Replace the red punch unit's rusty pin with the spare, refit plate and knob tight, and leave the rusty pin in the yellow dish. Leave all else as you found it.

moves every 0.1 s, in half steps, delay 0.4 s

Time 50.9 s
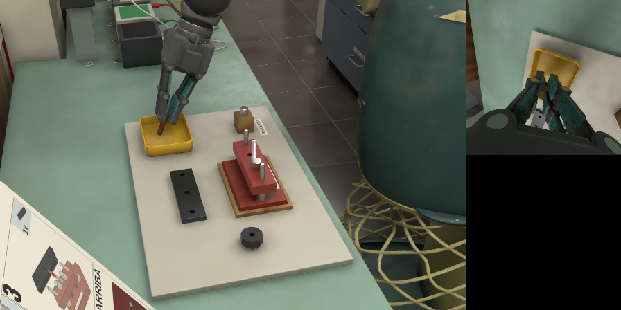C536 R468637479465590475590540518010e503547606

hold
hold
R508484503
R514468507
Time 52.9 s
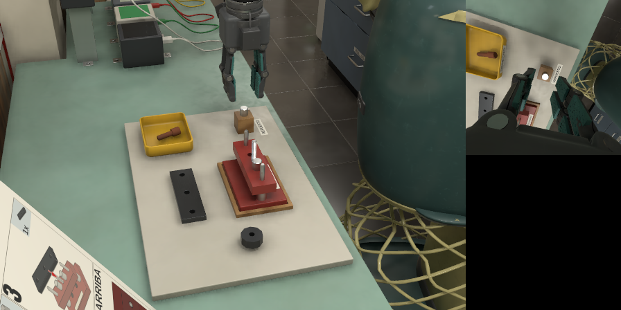C536 R505625485500600500597500523040e508539602

R503540507
R502544504e485516497
R502538501
R500530500
R500516500
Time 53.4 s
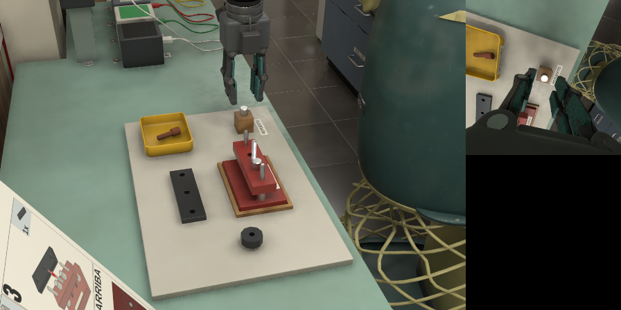C536 R505629486500600500597500523032e507540602

hold
hold
R503500499500500500468
R501500498
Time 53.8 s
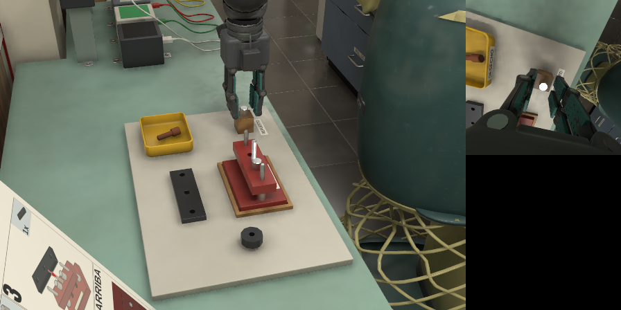C536 R505637486500600500597500523032e505543601

hold
hold
hold
hold
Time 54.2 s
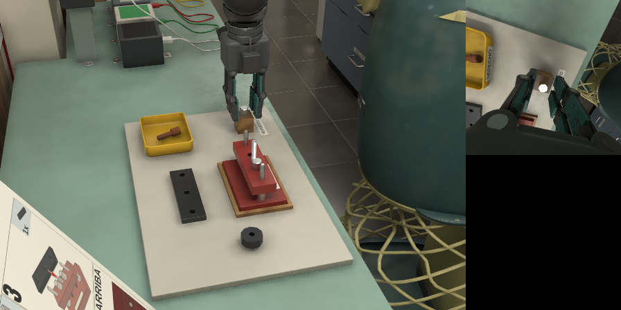C536 R506637486500600500597500523029e505543601

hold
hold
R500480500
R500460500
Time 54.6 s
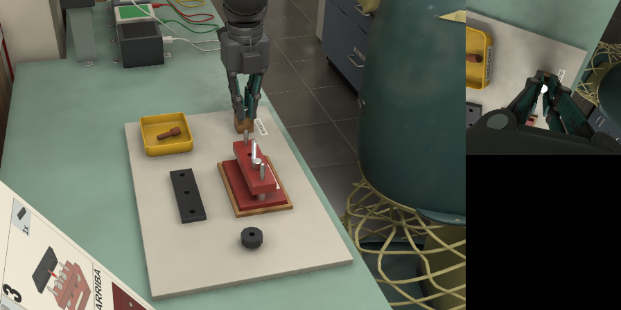C536 R505637486500600500597500523010e505543601

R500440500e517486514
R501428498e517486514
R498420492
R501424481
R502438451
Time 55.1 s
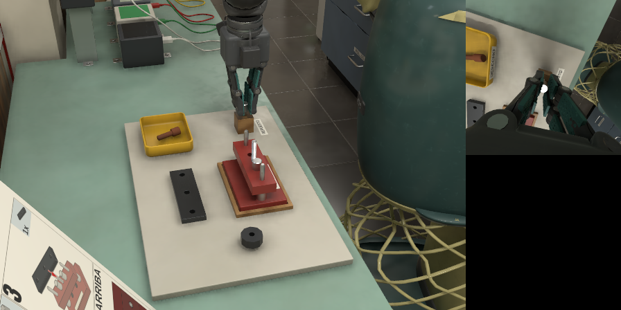C536 R505631486500600500597500523012e507540602

R503458422e496482429
R504480403e486492408
R505496394e486494398
R506502392e489496396
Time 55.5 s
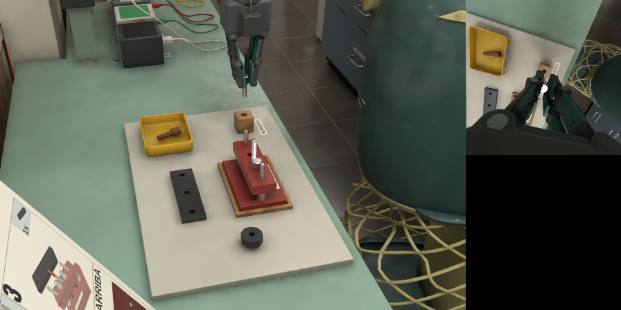C536 R506615483500600500597500523010e511535599

R507504395e493500401
R504524413
R503544439
R502548470
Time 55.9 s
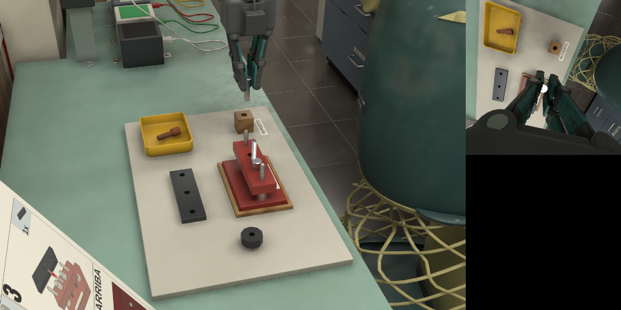C536 R506611463500600501597500523010e509533578

R500540490
R500524500
hold
hold
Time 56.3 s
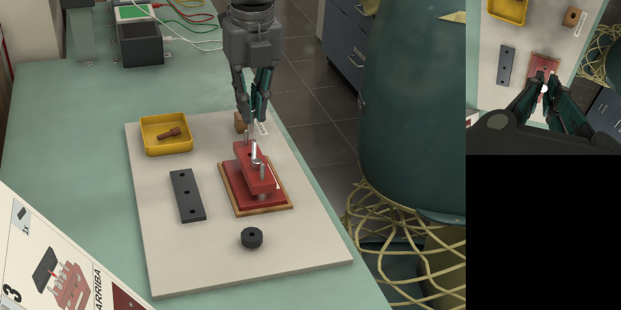C536 R507617446500600501597500523010e507535563

hold
R501510503e492508502
R501520503
R500524500
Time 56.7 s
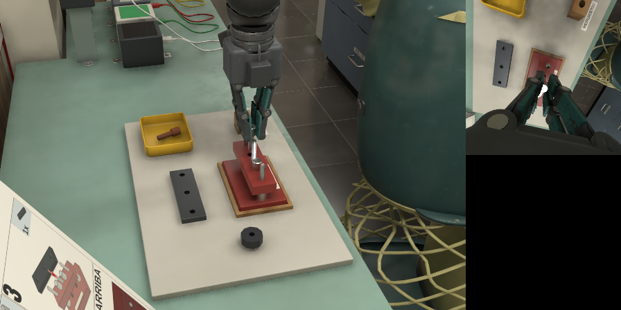C536 R507621445500600500597500523010e506536562

R500518500
R500510500
R500504500
hold
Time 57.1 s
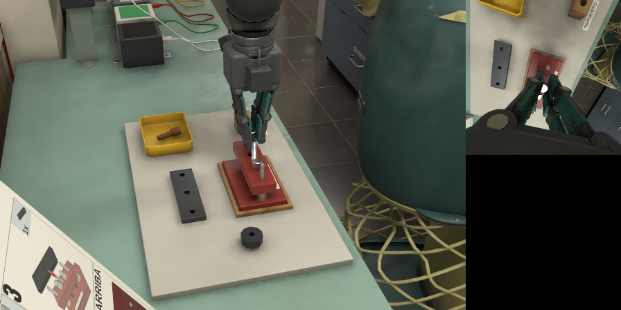C536 R507625446500600500597500523010e505537562

hold
R500510500
R500522500
R500528500
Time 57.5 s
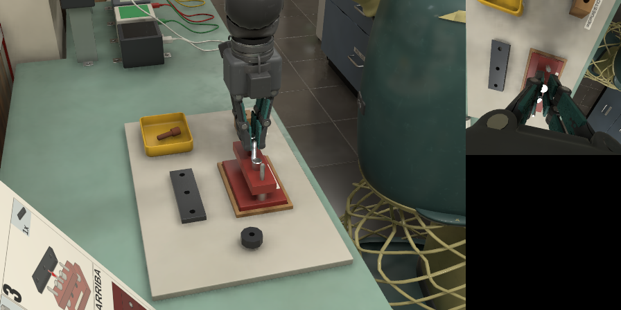C536 R507626446500600500597500523010e505538562

R502526501500500500520
R503516499
hold
R500500500
hold
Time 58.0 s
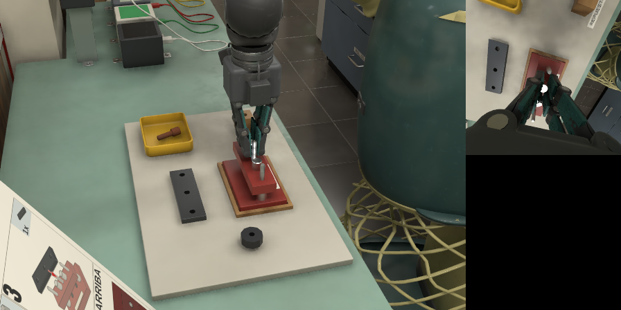C536 R507631446500600500597500523010e504539561

hold
hold
R500482500e498500506
R500462500e502496511
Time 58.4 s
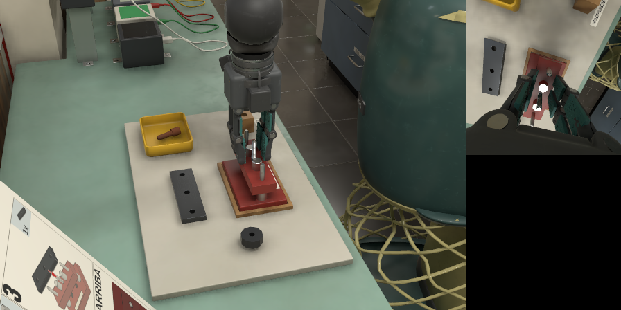C536 R507632446500600500597500523030e504539561

R498442499
R493436495500500500530
R465446483
R436466473e488514482
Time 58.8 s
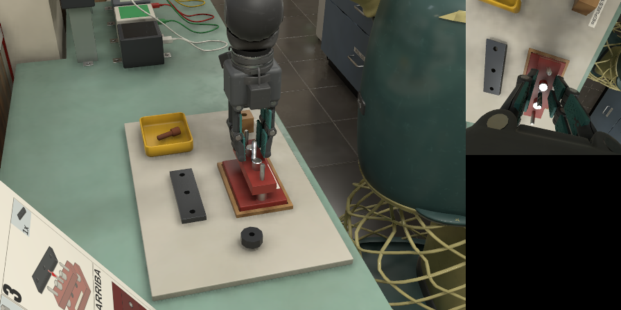C536 R507628446500600500597500523030e504539562

R413486464e477530470
R409502459e476534461
R417522462e477536460
R431542469e476536464
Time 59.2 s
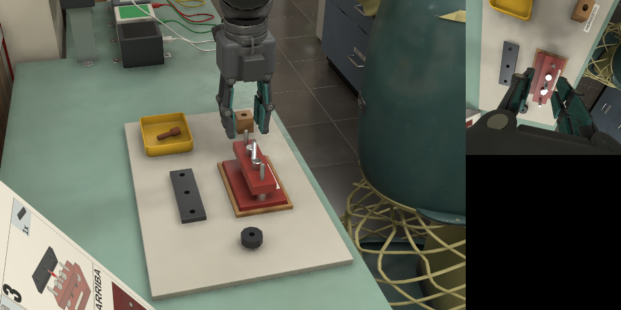C536 R500617443500600500597500523061e505538561

R459564482e477534477
R484572491e482528488
R498564499e487522494
R502544501
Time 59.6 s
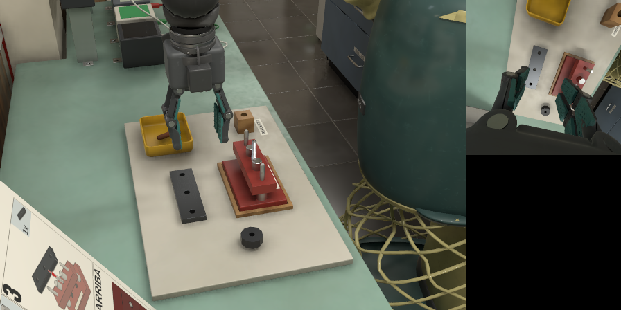C536 R483621435501600500597499523060e499546553

R502524501
hold
hold
hold
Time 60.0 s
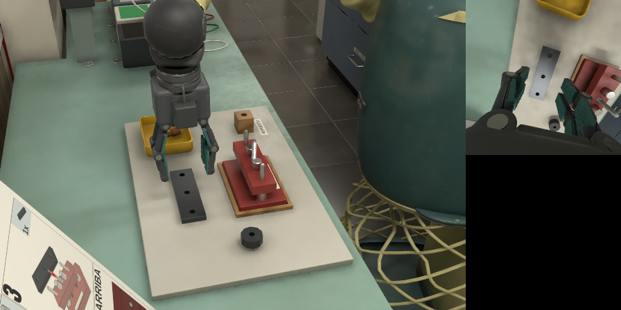C536 R481634434500600500597500523060e496551551

R500512500500500500496
R498524499
R498536499
R500540500
R502536501e488518496
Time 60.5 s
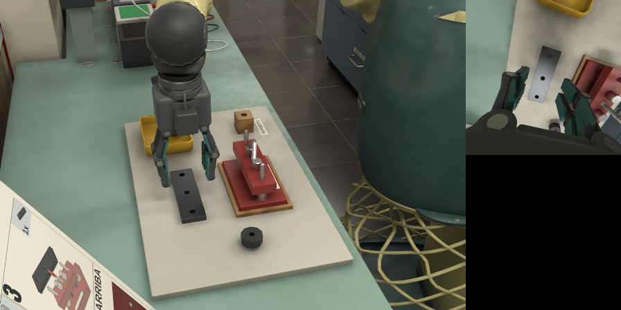C536 R481635434500600500597500523060e496551550

R501526498
R501514498
hold
hold
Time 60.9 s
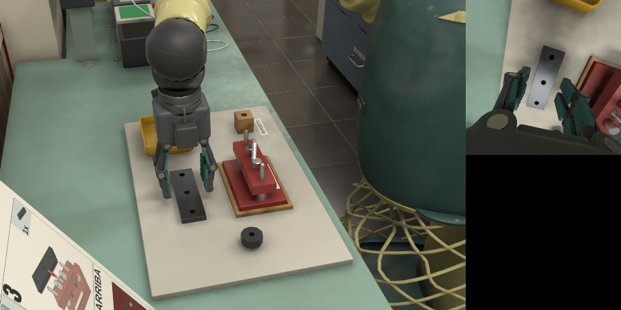C536 R480643434500600500597500523056e494554549

R500500500500500500460
R500500500500500500460
R500500500500500500460
R500500500500500500460
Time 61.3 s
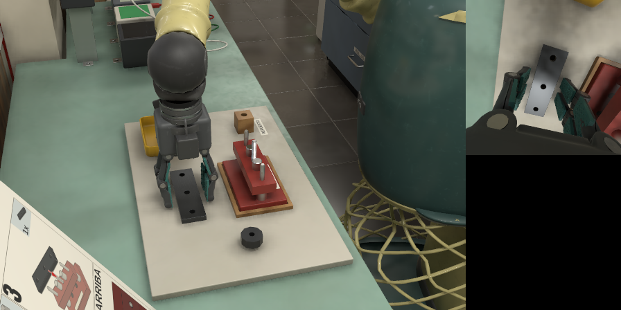C536 R480645434500600500597500523056e494555549

R500500500500500500490
R500500500500500500490
R500500500500500500490
hold
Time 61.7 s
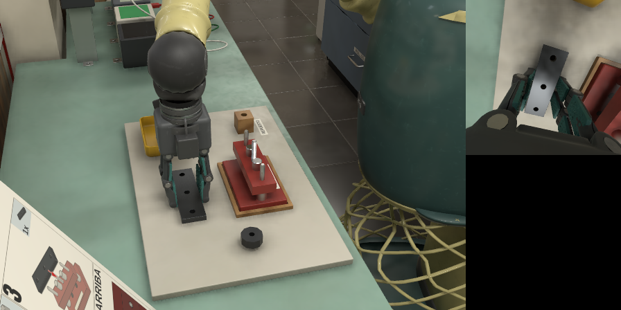C536 R480645434500600500597500523040e494555549

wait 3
R500480500
R500460500
R500438500
R502426501e514476512
R500420500e514476512
R503420499e518474510
R521426505e523468513
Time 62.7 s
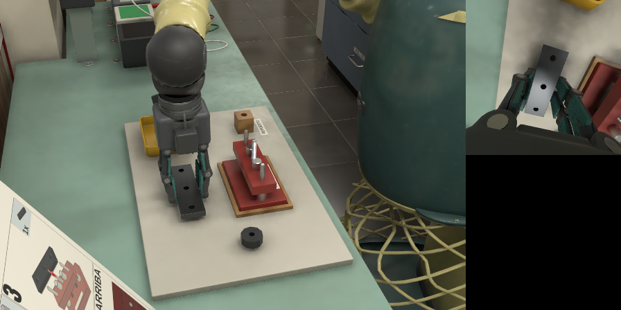C536 R480640434500600500597500523040e496552550

R544432511e526464518
R572456518e526462523
R592480522e525464524
R596496523e524468521
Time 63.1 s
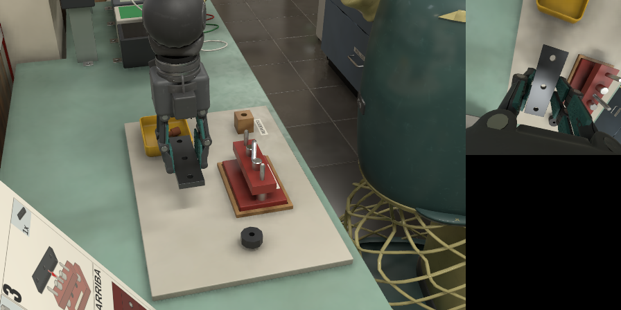C536 R481624434500600500597500523040e499546552

R587500521e522474518
R560512515
R533520508
R513516502
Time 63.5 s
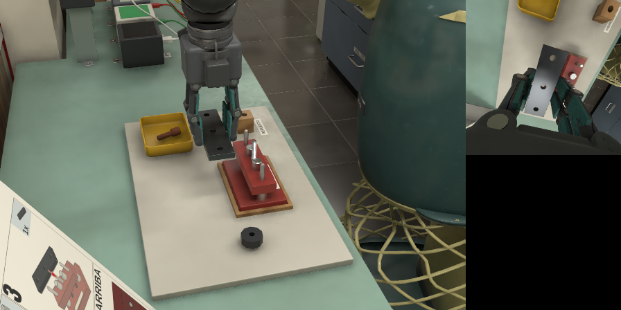C536 R497616438499600500597501523040e505538557

R503506499
hold
hold
R500506500
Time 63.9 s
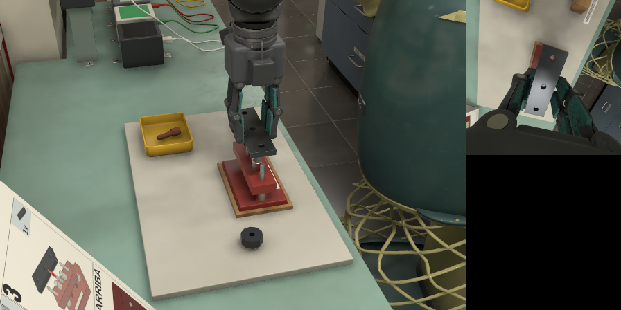C536 R508619441500600500597500523040e507536558

R500514500
R500522500
R500524500
R500524500e491510496
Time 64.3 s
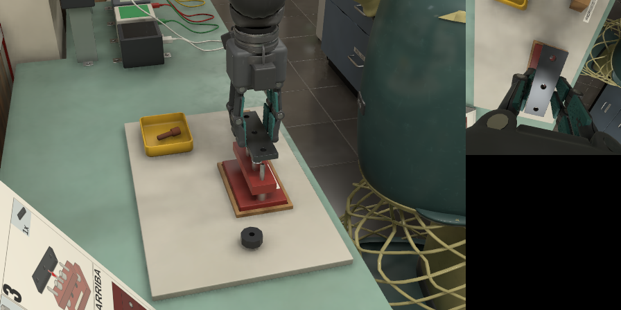C536 R509620441500600500597500523040e507536558

R500522500e489510498
R500514500e496506499
hold
hold
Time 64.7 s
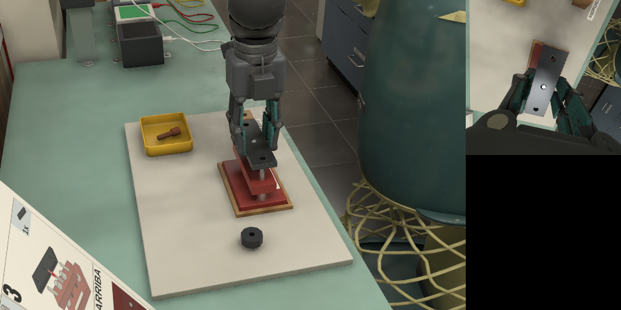C536 R508625441500600500597500523040e505538557

hold
R500502500500502500516
hold
hold
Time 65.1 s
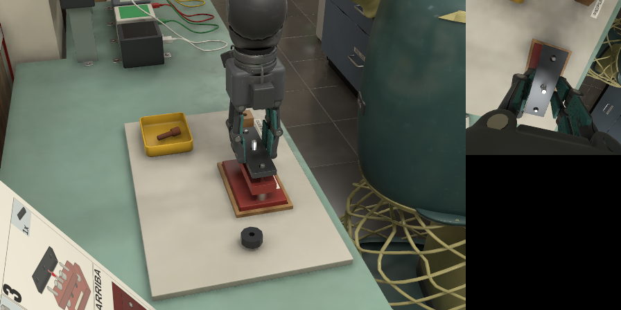C536 R508628441500600500597500523040e505539557

hold
hold
hold
hold
hold
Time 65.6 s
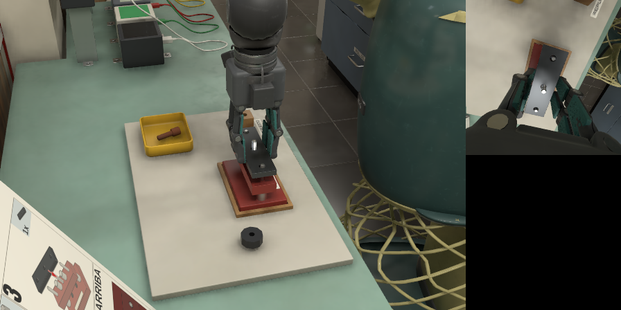C536 R508628441500600500597500523040e505539557

R502496501
R500480500
R499462497500496500500
R500450483500482500500
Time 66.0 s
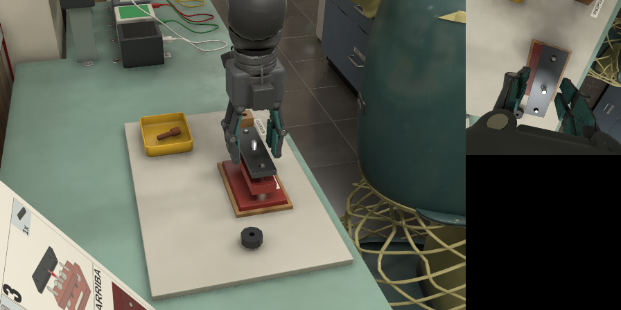C536 R508628441500600500597500523056e505539557

R499452466500466500500e491512482
R496470449500450500500e477532462
R496492439500436500500e473544447
R498502433500430500500e473548440
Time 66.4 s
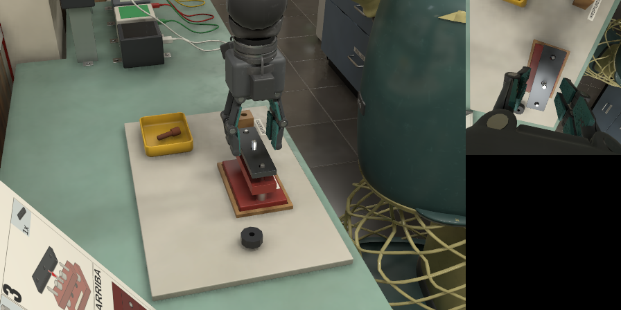C536 R508621440500600500596500528056e506537557

R499502431500430500500e477550438
R498500433499430502500e482548439
R497502434497430501500e486546439
R497508434498432499500e487548438
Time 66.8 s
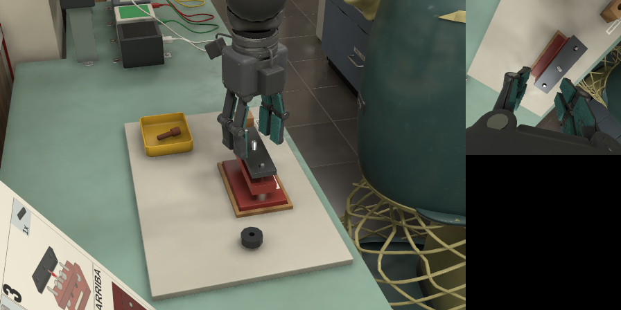C536 R507617427500600500575500566056e501545547

R497520434500434500500e490550437
R497548452499450502500e490548452
R500568471499470502500e485546473
R500564490
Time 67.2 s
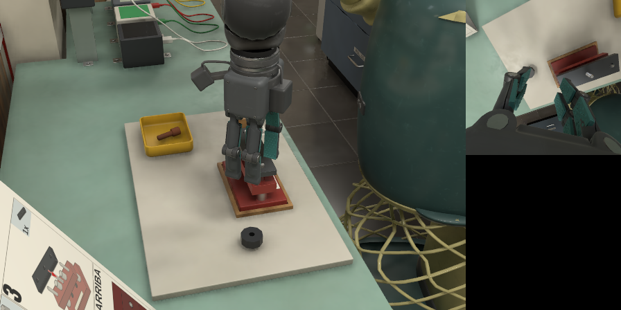C536 R507618413501600500532500595056e497556533

R499546497
R502524501
hold
R500500500
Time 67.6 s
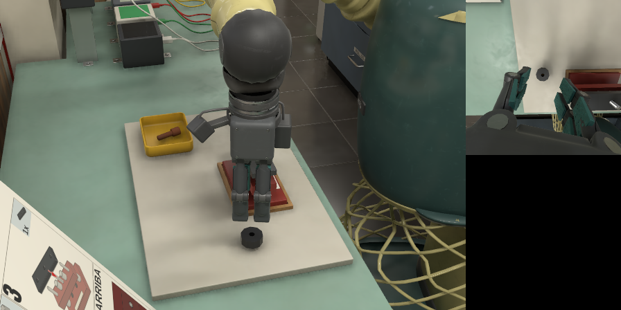C536 R506629406500600500507500600056e495565525

R500500500500498500500
hold
hold
R503512499500488500494
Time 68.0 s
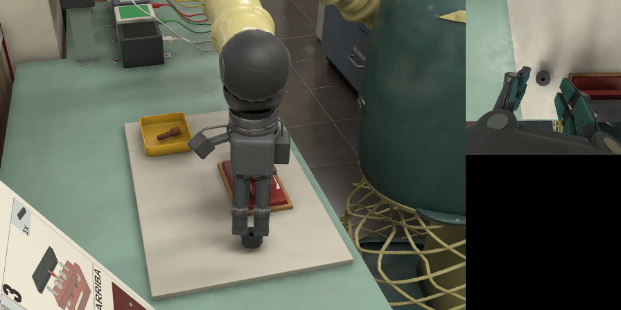C536 R506633406500600500507500600056e494566525

R503528499500476500500
R500542500500476500500e484532499
R500546500498482499500
R502542501
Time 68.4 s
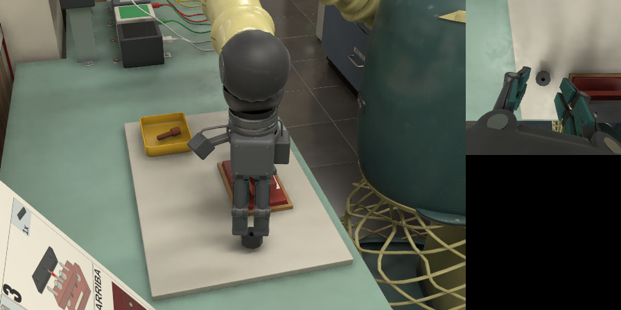C536 R506634406500600500503500600056e494567525

R502532501
R502516501
R500504500
hold
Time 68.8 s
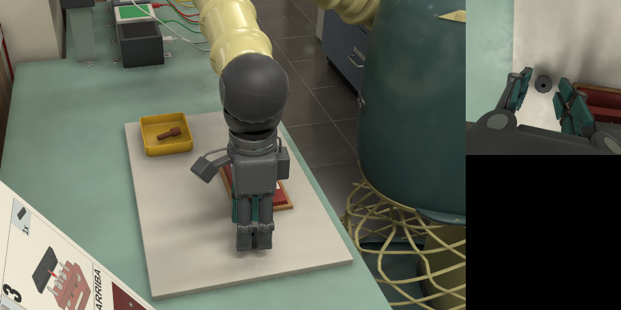C536 R506643406500600499489501599050e491573525

R500498500500500500460
R500498500500500500460
R500500500500500500460
R500500500500500500462
hold
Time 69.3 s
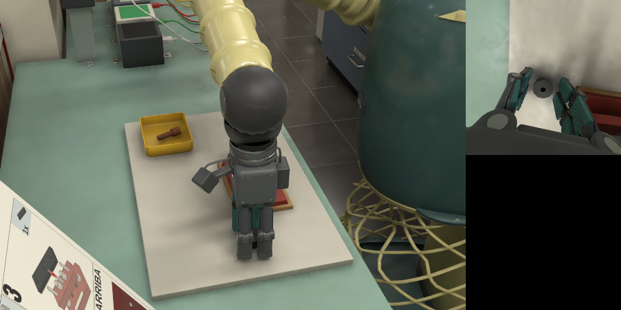C536 R507645406500600499489501599050e491573525

hold
hold
hold
R501480498
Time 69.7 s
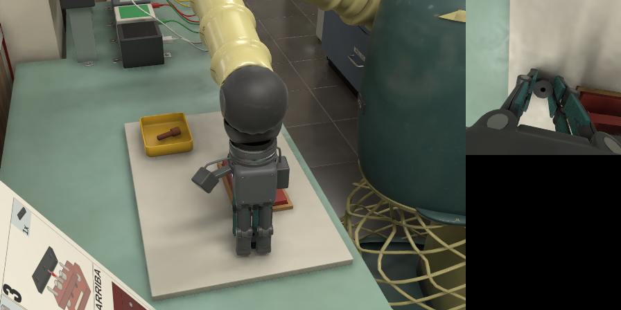C536 R506645406500600499489501599030e491573525

R501458498e506486502
R500436500e509478504
R501426503e514470505
R499418502500498500500e515466506
R501418506502492501500e513470506
R501428520500474500500e502480518
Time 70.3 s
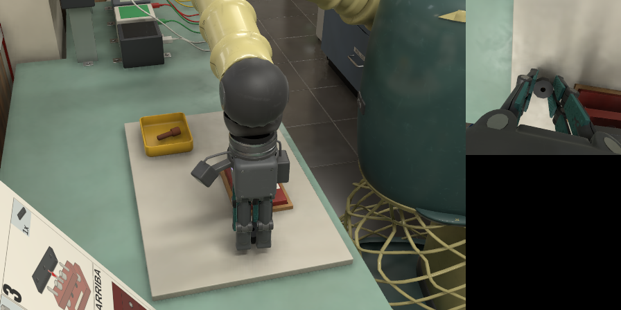C536 R507639406500600499489501599030e492570525

R501442534500452500500e492492533
R501464547500436500500e482508541
R504484551500430500500e475520543
R504496551500430500500e472526544
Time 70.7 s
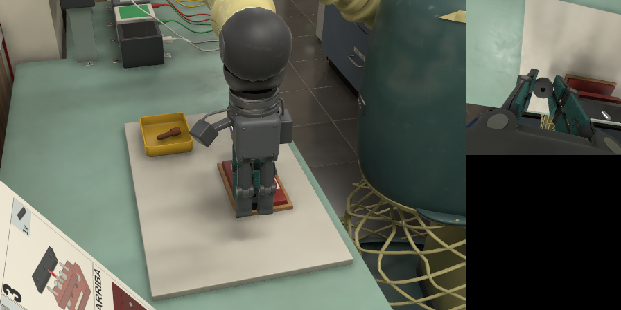C536 R507622407500600499484501599030e494564528

R502498553503430499500e473528542
R502500553503428499500e474530541
R504500551501428498500e475532543
R504500551500426500500e476532542
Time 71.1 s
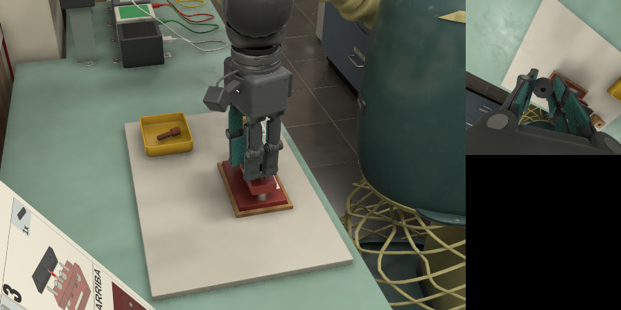C536 R507615417500600499441501581030e489567538

R502500553500428500500e479530541
R502500553500428500500e479534541
R502504550503432499500e481536535
R502514536503448499500e484538520
